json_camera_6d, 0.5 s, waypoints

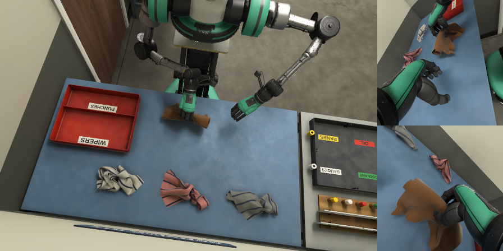R 4 -50 1286, -9 50 86, -12 85 -51, 16, tips 16 33 124, 21 63 125, 4 65 127, -13 58 122, -28 58 109. L 258 -72 1276, -7 37 93, 92 -33 20, 60, tips 15 -9 125, 21 -84 126, 4 -84 126, -13 -85 122, -28 -87 109. Base. Camera 2083, 7 -36 -93
{"right": {"position": [0.004, -0.050, 1.286], "rotation": [0.989, 0.145, 0.019, -0.116, 0.853, -0.509], "gripper": 0.016, "thumb": [0.016, 0.033, 0.124], "index": [0.021, 0.063, 0.125], "middle": [0.004, 0.065, 0.127], "ring": [-0.013, 0.058, 0.122], "little": [-0.028, 0.058, 0.109]}, "left": {"position": [0.258, -0.072, 1.276], "rotation": [-0.383, -0.869, 0.314, 0.921, -0.335, 0.198], "gripper": 0.060, "thumb": [0.015, -0.009, 0.125], "index": [0.021, -0.084, 0.126], "middle": [0.004, -0.084, 0.126], "ring": [-0.013, -0.085, 0.122], "little": [-0.028, -0.087, 0.109]}, "base": [0.000, 0.000, 0.000]}

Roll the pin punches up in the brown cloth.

{"right": {"position": [-0.035, -0.054, 1.251], "rotation": [0.994, 0.107, 0.031, -0.060, 0.750, -0.659], "gripper": 0.002, "thumb": [0.017, 0.058, 0.114], "index": [0.021, 0.048, 0.120], "middle": [0.005, 0.054, 0.122], "ring": [-0.012, 0.057, 0.121], "little": [-0.028, 0.058, 0.109]}, "left": {"position": [0.258, -0.072, 1.276], "rotation": [-0.383, -0.869, 0.315, 0.921, -0.335, 0.198], "gripper": 0.060, "thumb": [0.015, -0.010, 0.125], "index": [0.021, -0.084, 0.126], "middle": [0.004, -0.084, 0.126], "ring": [-0.012, -0.085, 0.122], "little": [-0.027, -0.087, 0.109]}, "base": [0.000, 0.000, 0.000]}
